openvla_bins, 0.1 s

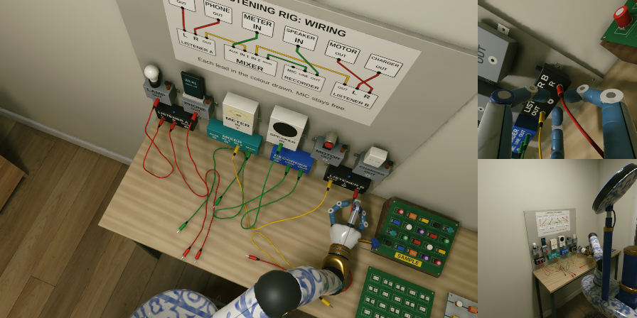R 350 132 1207, 37 -83 41, -4 43 90, 25, tips 0 -21 133, 17 10 132, -17 10 132. Base. Camera 1282, 1 -38 -93

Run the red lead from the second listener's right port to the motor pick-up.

120 135 125 125 128 123 46 128 128 128 128 128 128 128 128 128 128 128 128
